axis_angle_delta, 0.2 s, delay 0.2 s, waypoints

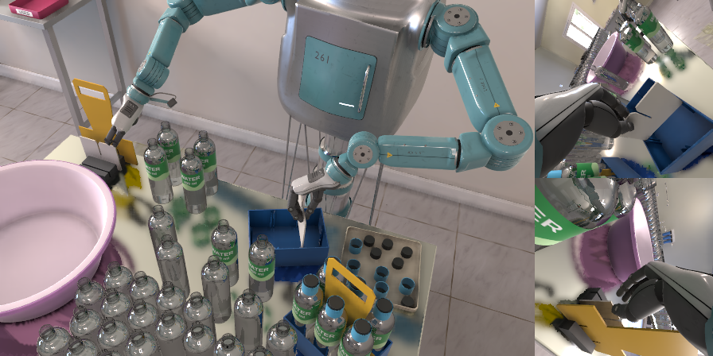R 468 -497 135, 14 -48 -87, 98 21 4, 15, tips 15 31 124, 21 62 125, 4 61 125. L 450 97 159, 19 5 -98, -53 84 -6, 0, tips 15 -40 124, 21 -53 125, 4 -53 125. Base. Camera 1123 385 1003, -61 -36 -71, -52 85 2

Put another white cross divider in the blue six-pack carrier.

right position: 0.3 -1.0 -1.6; gripper: 1.6; thumb: 0.0 0.0 0.0; index: 0.0 0.0 0.0; middle: 0.0 0.0 0.0
left position: 0.0 0.0 -2.6; thumb: 0.1 -1.8 -0.7; index: -0.1 1.0 -0.4; middle: 0.0 0.8 -0.4
base: 0.0 0.0 0.0
